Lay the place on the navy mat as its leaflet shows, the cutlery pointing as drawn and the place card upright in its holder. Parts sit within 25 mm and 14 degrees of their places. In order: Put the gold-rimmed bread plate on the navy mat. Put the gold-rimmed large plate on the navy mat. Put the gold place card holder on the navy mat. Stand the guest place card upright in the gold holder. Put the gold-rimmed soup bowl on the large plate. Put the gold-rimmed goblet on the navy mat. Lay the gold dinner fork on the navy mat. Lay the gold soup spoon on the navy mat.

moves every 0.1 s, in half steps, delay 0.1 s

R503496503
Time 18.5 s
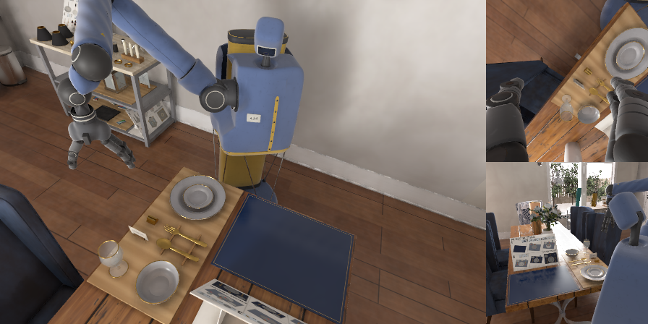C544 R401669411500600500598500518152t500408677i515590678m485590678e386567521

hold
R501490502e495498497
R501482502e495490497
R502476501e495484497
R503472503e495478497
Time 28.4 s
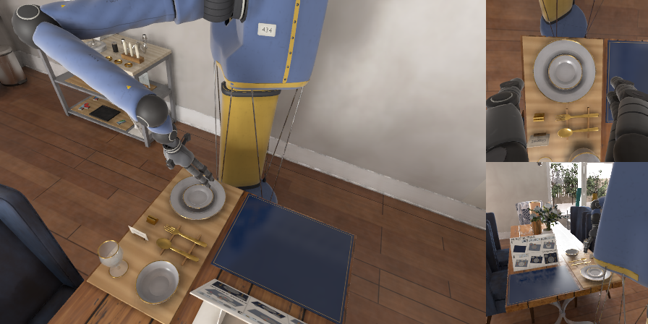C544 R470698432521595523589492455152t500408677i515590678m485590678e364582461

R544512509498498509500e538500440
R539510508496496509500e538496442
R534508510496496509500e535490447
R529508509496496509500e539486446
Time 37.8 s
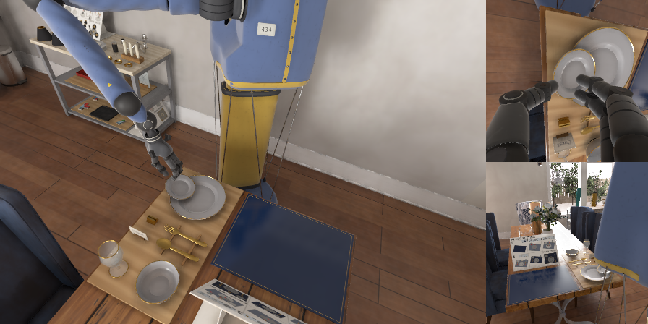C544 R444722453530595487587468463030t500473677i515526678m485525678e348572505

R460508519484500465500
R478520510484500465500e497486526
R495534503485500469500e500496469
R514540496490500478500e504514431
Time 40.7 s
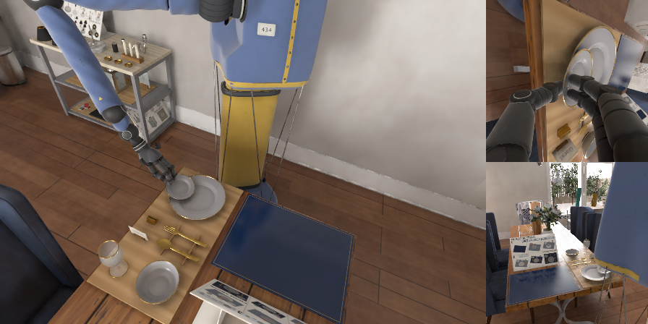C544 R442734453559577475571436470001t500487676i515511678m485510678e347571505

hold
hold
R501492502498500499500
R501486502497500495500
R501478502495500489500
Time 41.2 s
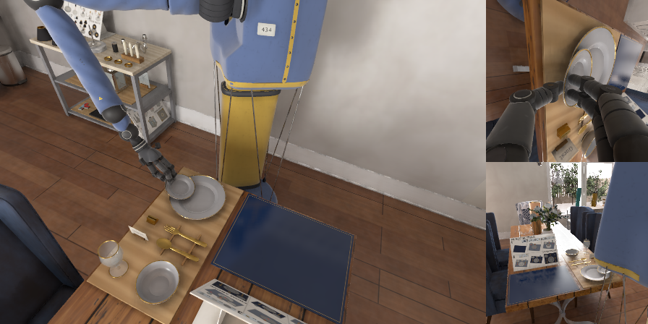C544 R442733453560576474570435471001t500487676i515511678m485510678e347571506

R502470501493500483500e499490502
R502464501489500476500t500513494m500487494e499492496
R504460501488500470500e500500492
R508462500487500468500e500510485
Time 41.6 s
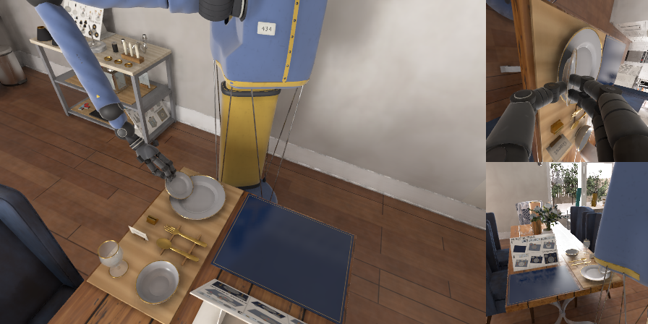C544 R442727453568567471562426474000t500489675i515511678m485511678e347569507

R512466499486500473500t500511496m500486494e503516479
R517472495487500476500
R524476489490500480500
R537482477493500483500
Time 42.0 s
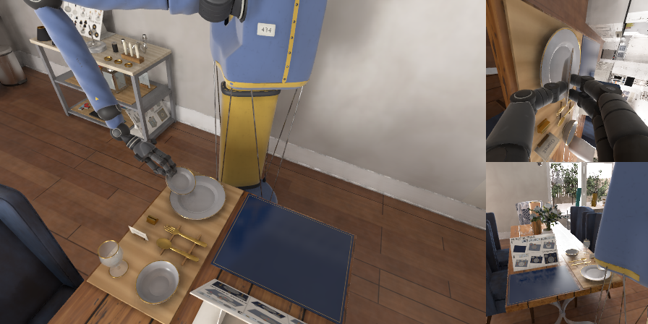C544 R445720452580549466545413481000t500489675i515511678m485510678e348570504

R555486465494500487500
R574486451495500491500i500487494
R582488443496502493500
R587490439497502495500
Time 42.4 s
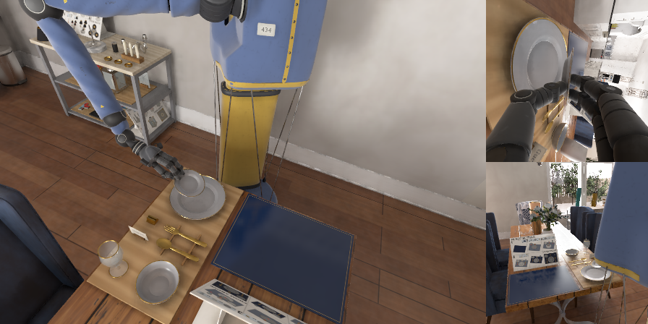C544 R456717444585540465537408485000t500489675i515511678m485510679e349577497

R587490439497500495500
R587490439
R589490439499500496500
R589492439t500510496m500485493
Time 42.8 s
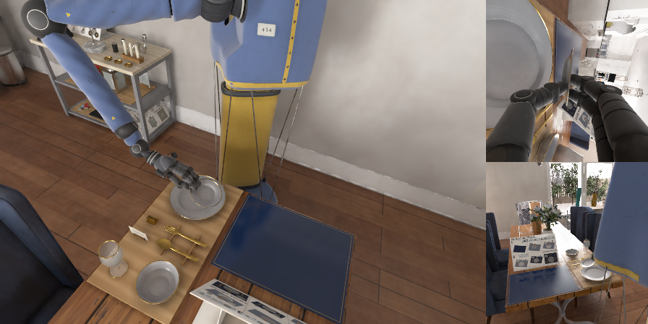C544 R475715430586536464533407486000t500489675i515511678m485510679e353586486

R587494437
R589496437498502499500
R589496439
R587498439e541542437
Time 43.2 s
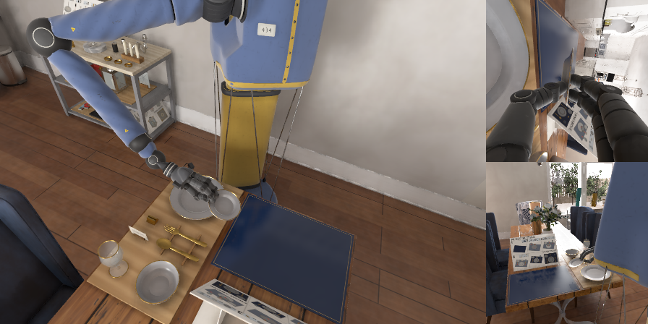C544 R495715416587534463532406487000t500489675i515511678m485510678e360597474

R587500437499500498500e544538432
R589502437
R587504439
R587504439498502499500
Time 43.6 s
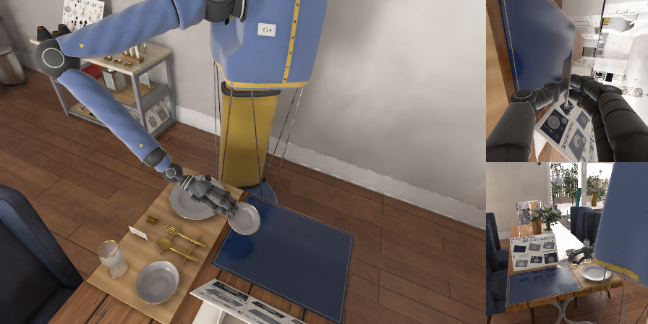C544 R514716402587533464530406487000t500489675i515511678m485510678e370606459

R589506439e558544439
R587510439e562540438
R587510439499500498500e565540441
R585510440e566540447
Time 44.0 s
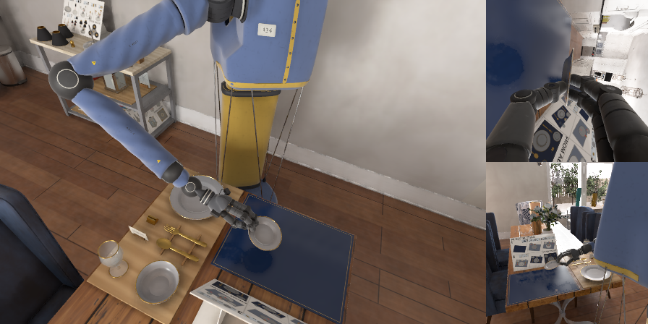C544 R534718388587532463530405488000t500489675i515511678m485510678e383616446

R585512440498502499500e569538448
R585514440
R585516440
R585518440t500509497
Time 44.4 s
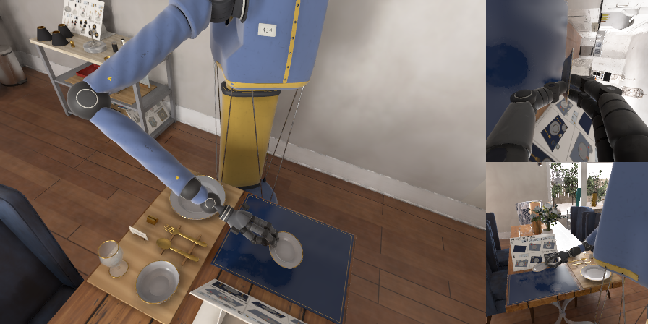C544 R552722374588530463528405489000t500489675i515511678m485510678e399624434

R584518442500502500500e580534458
R584518442m500484493e584532459
R582518443e583530463
R575518447e580528466
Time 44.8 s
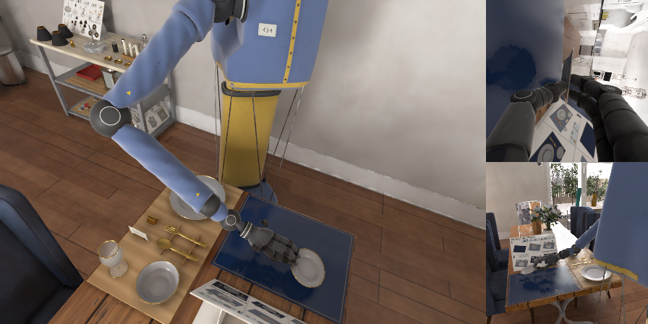C544 R571726360588530463527405488000t500489675i515511678m485510678e417632425

R566518453501500502500
R552518463502500506500
R537514476502502508500
R518514489503502510500
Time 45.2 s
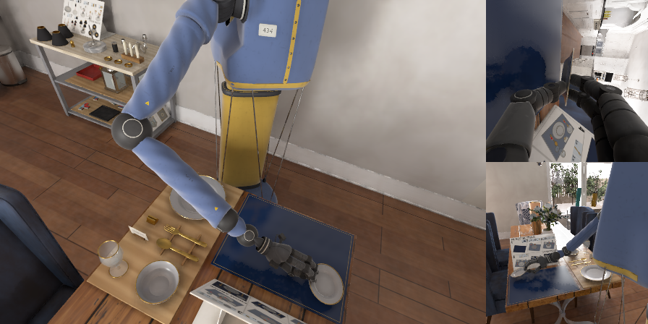C544 R586731350588531464529405488000t500489676i515511678m485509679e432636418

R506514498506502513500
R501516502509500518500
R501518504511500524500
R501516502512500530500e524456465
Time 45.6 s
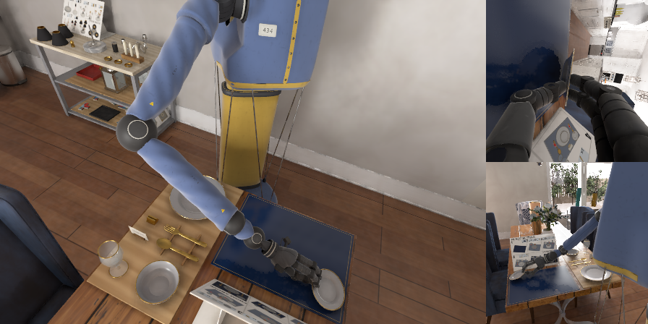C544 R588735348584541464538409484000t500488676i515511678m485509679e436634415

R501514502513500532500e529452461
R500510500512500528500e528460467
R501508504510500522500e526470474
R501502502506500515500
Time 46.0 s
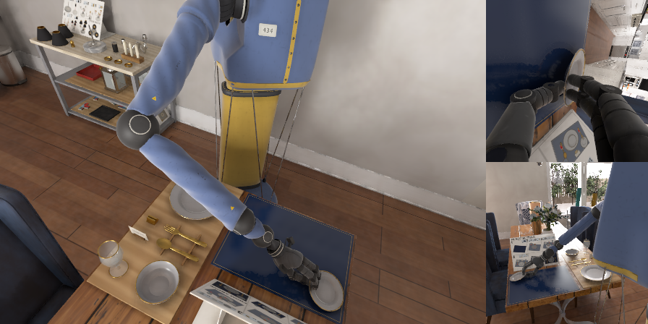C544 R588740348573560468556420477000t500487677i515510678m485508678e441626409

R501500502505500511500
R501500502t500513494i500490495m500487493
hold
hold
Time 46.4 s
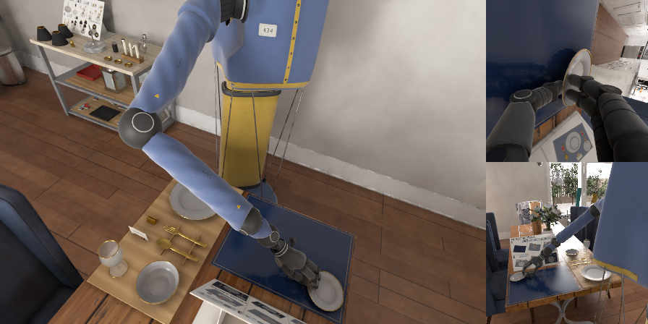C544 R587741348568567470561426474001t500486677i515510677m485508678e443622406

hold
R501496502t500510496i500493497m500490495
R501494502t500503499i500497499m500496499
R501494502t500499500i500501500m500501500
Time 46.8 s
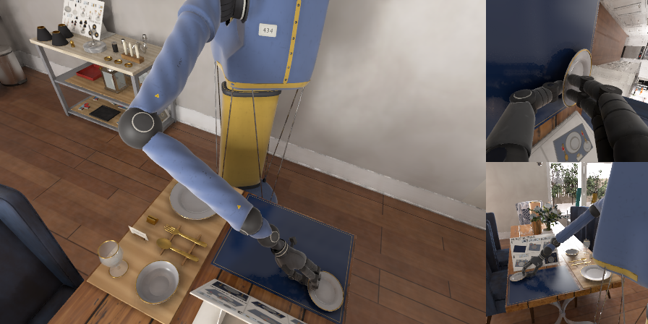C544 R587741348568567471562426474001t500486677i515510677m485509678e443622406

R501494502501500502500t500498500i500502500m500502500
Rt500497500i500503500m500503500
Rt500496500i500504500m500504500
Rt500496499i500505500m500507500
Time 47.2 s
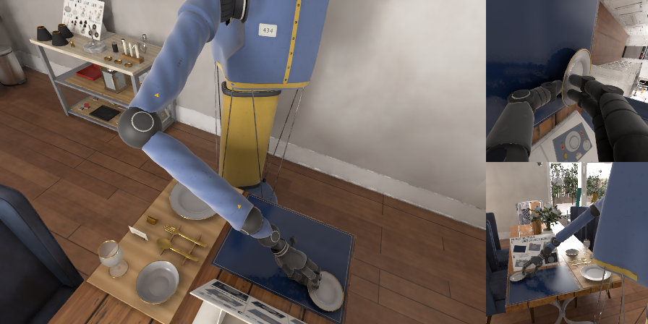C544 R587740348568568471562426474007t500482677i515512677m485511678e443621406

Rt500497499
Ri500503501
Rt500500499
hold
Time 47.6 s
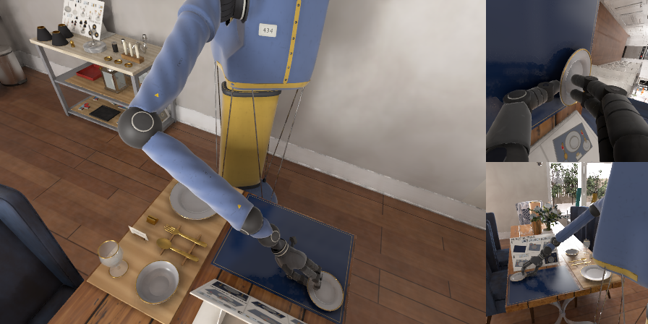C544 R587740348568568471562426474017t500478677i515517678m485517678e443621406

Ri500501500
Rt500498500i500504500m500503500
R497496505501500502500t500496500i500505500m500505500
R490494509t500495500m500505500
R482494511501500502500i500503500
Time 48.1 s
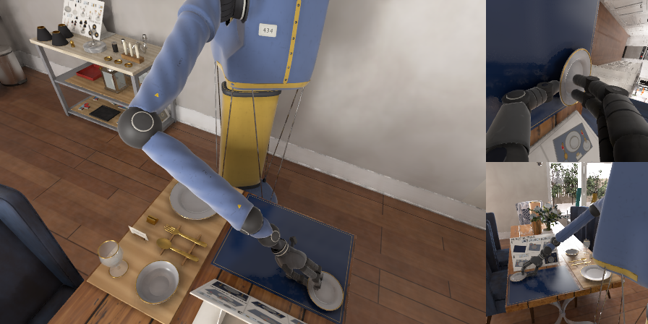C544 R587740348567568471563427473021t500477676i515520678m485520678e443621405

R478494512501500504500
R475488513
R471480516501500504500t500501500
R463474524t500502500e464474504
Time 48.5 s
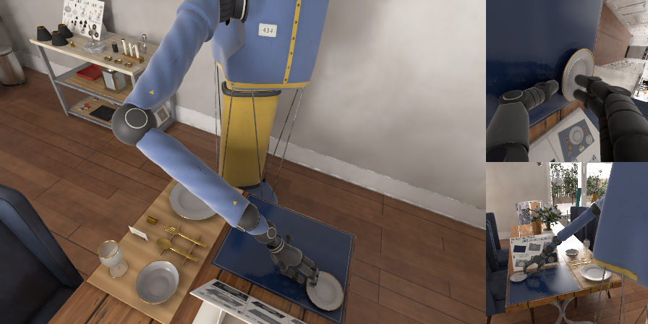C544 R582739351566569471564428473027t500473676i515523678m485523678e438619406

R455470533501498502500
R447470541
R440470545502500501500
R438470548
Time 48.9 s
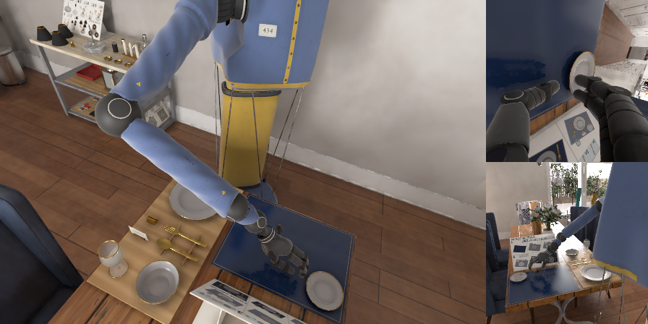C544 R572733357565571472565429473026t500475676i515523678m485523678e427614409

R439468550e433470528
R435468551501498502500
R433468551
R432470556
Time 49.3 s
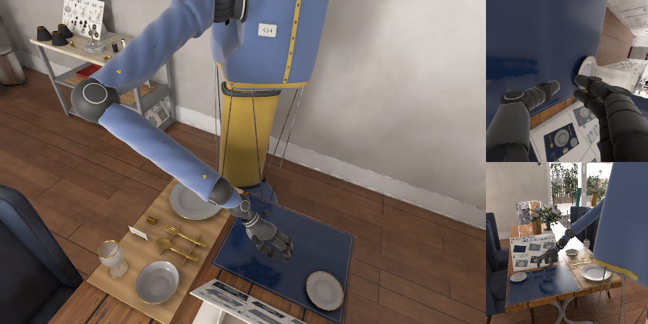C544 R557727368564571472566430472026t500475676i515523678m485523678e412607415

R431470558e430470546
R430470556
R428470557501500502500
R427474559
